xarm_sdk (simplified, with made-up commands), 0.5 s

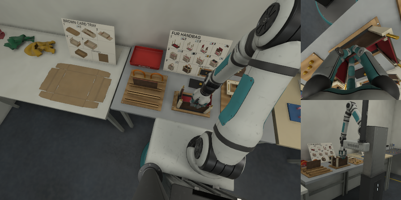R 378 -5 115, -12 4 -99, 99 3 -12, 8, tips 0 -6 146, 12 -4 150, 7 13 146, -7 13 146, -13 -5 148. Base. Camera -2 201 938, 38 9 -92, 24 -97 0
arm.set_servo_cartesian([378.2, -4.8, 115.4, -173.3, -2.6, 91.4])
arm.set_gripper_position(42)
arm.move_thumb(0.0, -5.9, 145.9)
arm.move_index(11.7, -4.3, 150.2)
arm.move_middle(6.8, 13.3, 146.1)
arm.move_ring(-6.6, 13.4, 145.7)
arm.move_little(-12.6, -4.8, 148.4)
base.move(0.0, 0.0, 0.0)

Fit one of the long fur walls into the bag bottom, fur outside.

arm.set_servo_cartesian([378.3, -4.2, 113.3, -173.2, -2.6, 91.4])
arm.set_gripper_position(190)
arm.move_thumb(0.0, -21.6, 146.6)
arm.move_index(22.5, -7.4, 147.2)
arm.move_middle(17.1, 24.3, 146.0)
arm.move_ring(-17.4, 24.6, 146.6)
arm.move_little(-22.0, -7.3, 146.8)
